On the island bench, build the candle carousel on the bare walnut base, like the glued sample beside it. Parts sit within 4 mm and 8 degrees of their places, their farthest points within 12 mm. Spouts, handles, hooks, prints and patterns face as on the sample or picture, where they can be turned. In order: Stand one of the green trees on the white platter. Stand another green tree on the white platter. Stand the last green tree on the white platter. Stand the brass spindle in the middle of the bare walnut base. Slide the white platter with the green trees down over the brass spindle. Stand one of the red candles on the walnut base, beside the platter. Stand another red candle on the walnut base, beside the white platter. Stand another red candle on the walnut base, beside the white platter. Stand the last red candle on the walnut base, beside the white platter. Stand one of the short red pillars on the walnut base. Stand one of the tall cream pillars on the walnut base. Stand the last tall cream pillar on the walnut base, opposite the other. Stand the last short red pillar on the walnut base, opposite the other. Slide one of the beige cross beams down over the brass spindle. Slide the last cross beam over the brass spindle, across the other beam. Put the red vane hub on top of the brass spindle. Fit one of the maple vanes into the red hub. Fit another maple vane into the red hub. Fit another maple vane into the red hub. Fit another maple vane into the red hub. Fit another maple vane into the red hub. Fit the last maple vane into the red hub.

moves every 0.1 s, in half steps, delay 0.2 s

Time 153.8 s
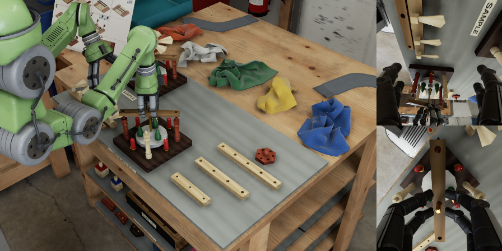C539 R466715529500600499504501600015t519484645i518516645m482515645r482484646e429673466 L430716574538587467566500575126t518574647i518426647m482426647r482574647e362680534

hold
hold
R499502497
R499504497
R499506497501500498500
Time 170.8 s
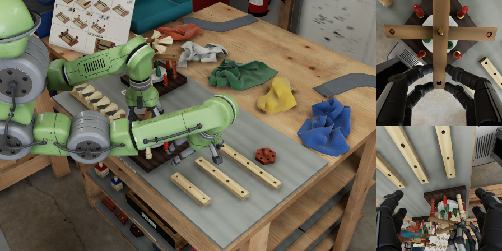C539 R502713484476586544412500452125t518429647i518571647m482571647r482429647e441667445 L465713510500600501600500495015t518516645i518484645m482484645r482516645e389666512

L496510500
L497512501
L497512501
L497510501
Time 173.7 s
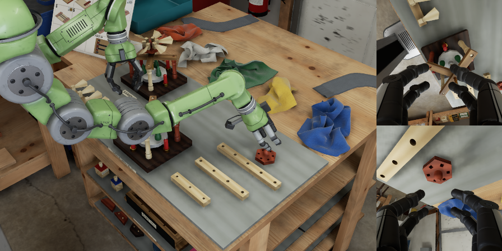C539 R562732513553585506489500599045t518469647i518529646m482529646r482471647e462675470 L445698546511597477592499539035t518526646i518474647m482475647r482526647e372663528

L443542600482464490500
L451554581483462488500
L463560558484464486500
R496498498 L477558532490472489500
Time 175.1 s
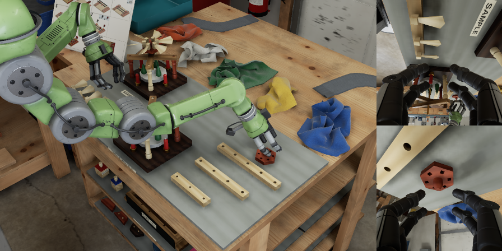C539 R562736513553585506489500599046t518469647i518531647m482531646r482469647e462675470 L430717574538587467566500575035t518526646i518474647m482475647r482526647e361678534

hold
hold
R499506497t500506500i500494500m500495500r500506500 Lt500506500i500494500m500494500r500506500
R498516495t500511500i500488500m500489500r500511500 Lt500511500i500489500m500488500r500511500
R498522495t500512500i500487500m500488500r500512500 Lt500516500i500484500m500484500r500516500
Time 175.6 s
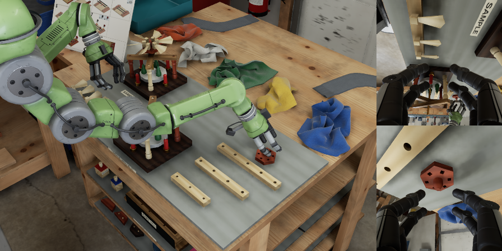C539 R562736513553585506489500599045t518470647i518530647m482531646r482469647e463675470 L430717574537587467566500575037t518526646i518474647m482474647r482526647e361678534

R499520497t500512500i500487500m500488500r500512500 Lt500518500i500482500m500482500r500518500
R498514499i500494500m500489500r500511500 Lt500518500i500481500m500481500r500519500
R498508499t500505500i500494500m500495500r500505500 Lt500518500i500481500m500481500r500519500
R498504499t500500499i500499499m500495500r500505500 Lt500516500i500481500m500481500r500519500
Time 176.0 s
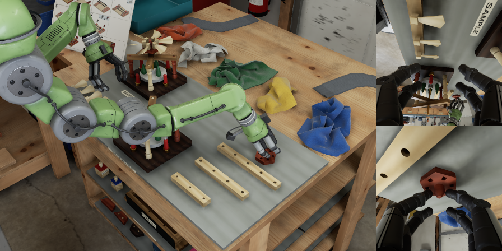C539 R562740512553585506489500599019t518483647i518518647m482519647r482481647e463675470 L430717574537587467566500575071t518544647i518457647m482457647r482543647e361678534

Rt500506497i500491496m500494497r500507497 Lt500517500i500481499m500481499r500519499
Rt500515493i500479490m500482491r500519491 Lt500511500
Rt500523490i500469485m500473485r500527485 Lt500508500
Rt500522490i500470485m500478488 Lt500505500i500497500m500497500r500503500
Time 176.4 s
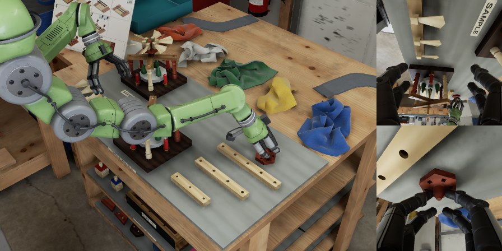C539 R562741512553585506489500599015t518484646i518515646m482509644r482492644e463675470 L430717574538587467566500575119t518567647i518432647m482432647r482568647e361678534

Rm500481490r500518489 Lt500503500
Rt500520491i500471486m500483491r500517490 Lt500500499
Ri500472487m500484492r500517491 Lt500499500
L498498499t500499500
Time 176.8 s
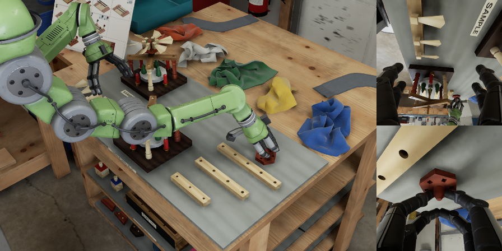C539 R562741512553585506489500599013t518485646i518515646m482505642r482495643e463675470 L430717574537587467566500575126t518572647i518429647m482429646r482571647e361678534

Rt500519492i500473488m500485492r500515492
Rt500518492i500474488
Ri500475488m500486492r500514492
Rt500517492i500475489m500486493r500514493
R496500498i500476489m500487493r500513493
R496496498t500517493m500487494
R496490498m500488494
R498482499t500514494i500480492m500491496r500509496
R498472499500500500500t500509496i500487495m500498499r500502499
R496452500500498500500t500507497i500490497m500500501r500499500
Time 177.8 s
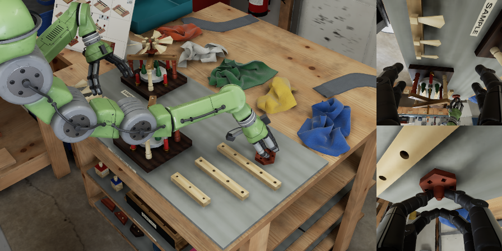C539 R562740512553585506489500599014t518485646i518515646m482506643r482495643e463676470 L430717574537587467566500575125t518571647i518429647m482429647r482571647e361678534

R489430500500496500500
R474408504500492500500t500509497i500488496m500498499r500502499
R456396507500488500500t500511496i500485494m500495497r500506498
R432396511500486500500t500512495i500483493m500493496r500508497
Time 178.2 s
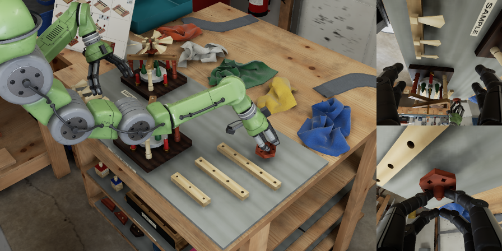C539 R561729513553585507487500599015t518485646i518516647m482507644r482493643e460675469 L430717574537587467566500575125t518571647i518429647m482429647r482571647e361678534

R412406516500484500500t500513495i500481492m500491496r500509496
R397424520499484502500t500515494i500479491m500490495r500510495
R389438523499484502500t500516493i500477490m500488494r500512494
R383450523499484502500t500515493r500511494
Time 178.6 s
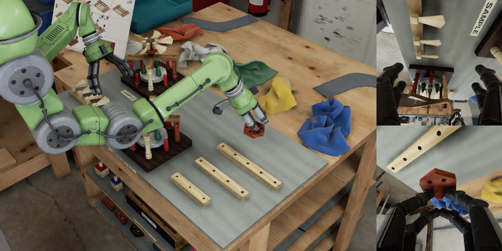C539 R549711515552584512478500598014t518485646i518516647m482506643r482494643e453676466 L430717574537587467566500575125t518571647i518429647m482429647r482571647e361678534

R378458523499484502500i500478490m500490495
R376468524499484502500
R376474524499482502500
R373478525499482502500
